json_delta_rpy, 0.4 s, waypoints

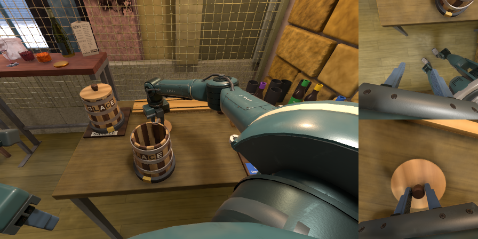R 577 -371 893, 0 0 -100, -24 -97 0, 31. L 344 67 1100, 6 -10 -99, -82 -57 1, 60. Base. Head -43 41. Camera 91 -57 1425, 55 -51 -66, -68 -73 0

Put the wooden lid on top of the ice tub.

{"right": {"position": {"x": 0.0, "y": 0.0, "z": 5.0}, "rotation": {"roll": 0.0, "pitch": -0.1, "yaw": -0.5}, "grip": 0.00}, "left": {"position": {"x": 0.1, "y": -0.1, "z": 0.2}, "rotation": {"roll": -0.1, "pitch": -0.3, "yaw": 0.0}}, "base": {"forward": 0.4, "left": 0.2, "turn_left": 0.0}, "head": {"pan": 0.1, "tilt": 0.0}}
